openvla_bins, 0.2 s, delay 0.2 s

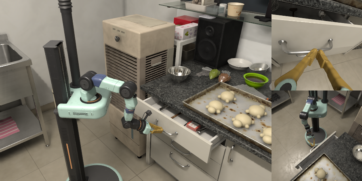R 141 229 1369, 85 26 46, 30 48 -83, 0. Camera 1593, 0 -87 -50

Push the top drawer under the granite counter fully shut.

156 117 148 129 134 122 0
